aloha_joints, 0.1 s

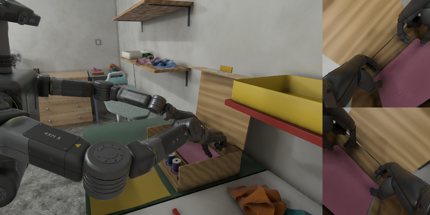R joints 77 37 -73 70 51 -35 27, 732 -218 70, 34 7 -94, 90 25 34, 33, tips 15 23 124, 24 71 125, 6 71 125, -10 41 66, -21 39 60. L joints 86 4 -89 55 33 -44 59, 732 -47 71, 35 -7 -94, -90 24 -35, 32, tips 15 -23 124, 23 -70 125, 6 -70 125, -10 -40 66, -22 -40 59. Torso joints 219. Base. Camera 280 -794 492, 35 88 -32, 93 -37 -1
[1.499, 0.075, -1.553, 0.955, 0.578, -0.760, 1.037, 0.34, 0.015, -0.023, 0.124, 0.023, -0.070, 0.125, 0.006, -0.070, 0.125, -0.010, -0.040, 0.066, -0.022, -0.040, 0.059, 1.349, 0.653, -1.278, 1.217, 0.884, -0.613, 0.466, 0.34, 0.015, 0.023, 0.124, 0.024, 0.071, 0.125, 0.006, 0.071, 0.125, -0.010, 0.041, 0.066, -0.021, 0.039, 0.060, 0.219, 0.000, 0.000, 0.000]

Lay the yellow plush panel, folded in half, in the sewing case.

[1.557, 0.098, -1.552, 1.015, 0.690, -0.830, 0.994, 0.34, 0.015, -0.023, 0.124, 0.023, -0.071, 0.125, 0.006, -0.071, 0.125, -0.010, -0.041, 0.065, -0.021, -0.040, 0.059, 1.414, 0.681, -1.302, 1.268, 0.962, -0.701, 0.458, 0.34, 0.015, 0.023, 0.124, 0.024, 0.071, 0.125, 0.006, 0.071, 0.125, -0.010, 0.040, 0.066, -0.021, 0.039, 0.060, 0.219, 0.000, 0.000, 0.000]
